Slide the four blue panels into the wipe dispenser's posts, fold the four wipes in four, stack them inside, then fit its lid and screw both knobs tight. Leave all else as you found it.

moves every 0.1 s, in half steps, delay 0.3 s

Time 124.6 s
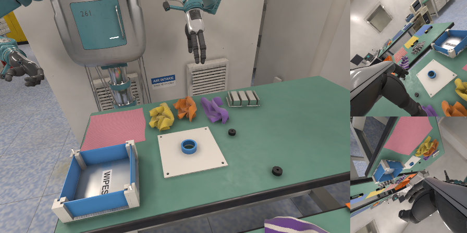C535 R375555387517506402593531518031t515523624i521570625m504570625e286518462 L511554418500600500482500598096t515512623i521394624m504394625e536523507

R513566572585550457500e512518496
R513558575578546467500e509516497
R513548575570540474500e509514497
R511538571561536480500
R509528563553530484500
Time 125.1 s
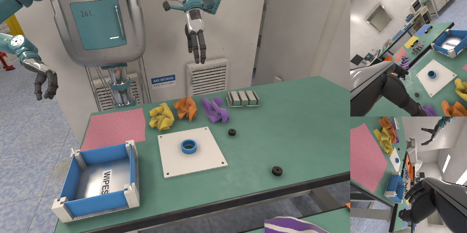C535 R377576403497579438593480470031t515523624i521570625m504570625e289524461 L511554418500600500482500598096t515512623i521394624m504394625e536523507

R508520553543524489500
R506514542532518495500
R503508528521512497500
R503504514511506498500
hold
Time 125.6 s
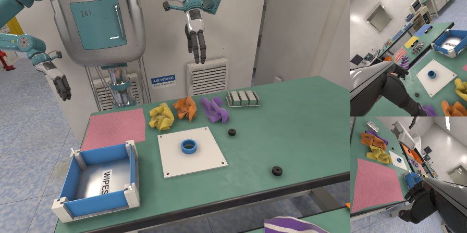C535 R380587423501599488575491435031t515523624i521570625m504570625e291527461 L511554418500600500482500598096t515512623i521394624m504394625e536523507

hold
hold
R500502500t501499500i500501500m500502500 L493504503500502500500t500496501i500504501m500504500
R502504501 L485512505500504500500t500490501i500510501m500510500
R506506506500498500500 L471522508500508500500t500489501i500512501m500512500
R507508507500496500500t500499500 L459530512500512500500t500487500i500512500m500512500
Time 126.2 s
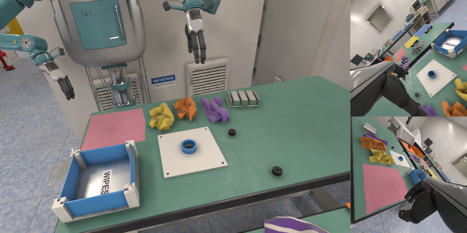C535 R381588427503600498571497430031t515523624i521570625m504570625e291528461 L511554418500600500482500598096t515512623i521394624m504394625e536523507

R509510508500496500500 L450536515497516501500t500488500i500511500m500512500
R510512511500496500500 L441542517497518501500t500488500i500511500m500512500
R511514512500496500500 L438544519500520500500t500487500i500511500m500512500
R512514510500496500500 L438544519500520500500t500488500i500511500m500512500
R512512510500494500500 L439544517497518501500t500490500i500511500m500511500
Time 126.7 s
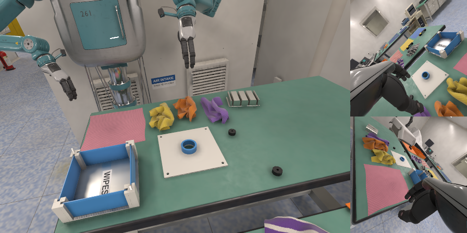C535 R382590428503600498573497431034t515522624i521571625m504572625e292530461 L502560420500600499491501600071t515496624i521411626m504409625e535526508

R511512509 L439544517497518501500t500498500i500503500m500501500
R512512510500496500500 L438544519499520502500t501487498i500509498m500504499
R512514510500496500500e508506495 L439544517500520500500t500498500i500502500m500503500
R511514512500494500500 L439546517500518500500t500496499i500505499m500503499
R511512509 L439544517497518501500t501487497i500510498m500507499
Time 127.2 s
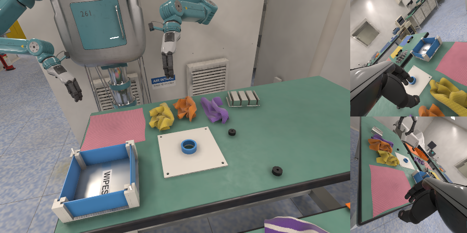C535 R385593431503600498575497434034t515522624i521571625m504572625e294533461 L486571425500600498508502600040t515481624i521427626m504426625e530534509

R511514509500496500500 L439544520497518501500t499502500i500499500m500501500
R511516509500496500500 L444544521499518502500t499504501
R511518509500496500500 L448546521500518500500m500497501
R510520507500496500500 L450546522500518500500
R509524504500496500500 L453544524500518500500
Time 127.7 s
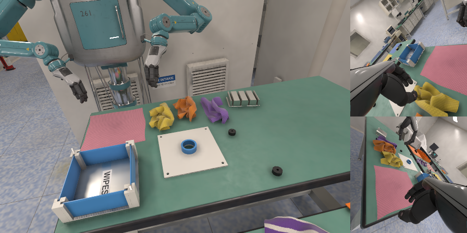C535 R388597434503600498578497437034t515522624i521571625m504572625e297535460 L470583430499600497525503597021t516469622i521436624m504431624e524542510

R509526504500496500500 L459546526500516500500
R509526504 L461548527500516500500
R509526504500498500500 L459546526499516502500
R509526504500496500500 L459546526499516502500
R508526503 L462544525500516500500
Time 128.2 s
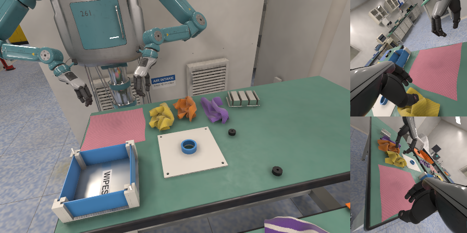C535 R391602435503600498580497440034t515522624i521571625m504572625e299538461 L457595436499600497540503591034t515477624i521429625m504428625e518548512

R509524501500498500500 L466540523500514500500
R507520500500498500500 L470536521500512500500
R504514500 L479526515500508500500
R503510502 L485516509500506500500
hold
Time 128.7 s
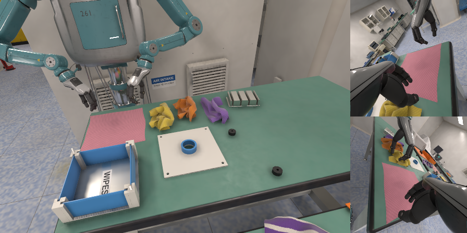C535 R393609436503600498582497442034t515522624i521571625m504572625e302542462 L447607443498600497553504585034t515477624i521429625m504428625e513552514

hold
hold
hold
R498506499 L500506500
R498512499 L500512500
R498518499498498499500 L499520502502500501500
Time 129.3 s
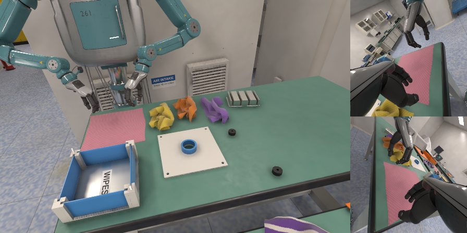C535 R394612436503600498582497443034t515522624i521571625m504572625e304543462 L443611445498600497557504582034t515477624i521429625m504428625e511554515

R496522500 L499524502
R494526498 L499526502
R497524498 L497526501
R498520499 L497522501
R498514499 L500516500
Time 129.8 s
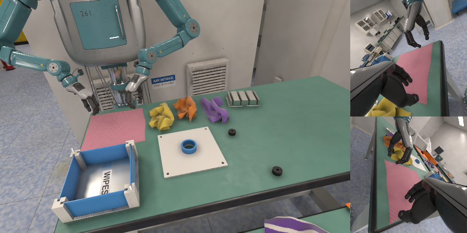C535 R393615436503600497582496444034t515522624i521571625m504572625e304544463 L443615445498600497557503582034t515477624i521429625m504428625e510554515

R498508499
L500502500
hold
hold
hold
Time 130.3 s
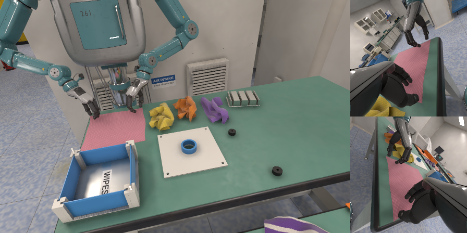C535 R393620436503600497582496444034t515522624i521571625m504572625e305545464 L443620445498600497557503582034t515477624i521429625m504428625e509555515

R500502500 L500502500
R500504500 L500506500
R500506500 L500508500
R500506500 L500506500
R500506500 L500506500
R500506500 L500506500
R500506500 L500506500
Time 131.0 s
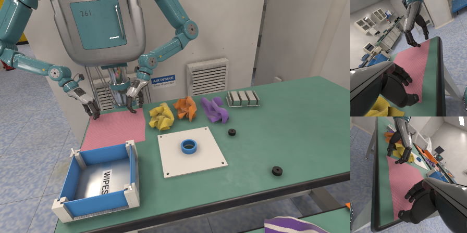C535 R393621436503600497582496444034t515522624i521571625m504572625e305546464 L443621445498600497557503582034t515477624i521429625m504428625e508556515

R500506500 L500506500
R500506500 L500508500
R500506500 L500508500
Lt501500500
L500506500
